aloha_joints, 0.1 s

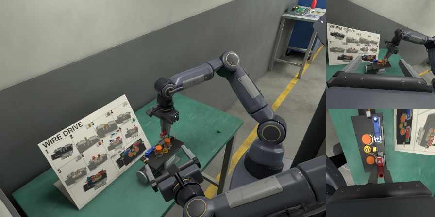R joints 7 45 50 81 131 -85 -21, 498 -70 968, 0 0 -100, 95 -32 0, 15. L joints 28 -18 -6 121 64 72 84, 371 235 1144, 65 -73 -21, -68 -69 26, 110. Torso joints 449. Base. Camera 196 664 1664, 32 -75 -59, -93 -38 -2
[0.484, -0.306, -0.105, 2.116, 1.119, 1.251, 1.462, 1.00, 0.117, 0.780, 0.880, 1.420, 2.289, -1.487, -0.368, 0.14, 0.449, 0.000, 0.000, 0.000]

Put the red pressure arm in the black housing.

[0.484, -0.305, -0.105, 2.116, 1.119, 1.251, 1.462, 1.00, 0.118, 0.784, 0.879, 1.423, 2.287, -1.482, -0.368, 0.06, 0.449, 0.000, 0.000, 0.000]
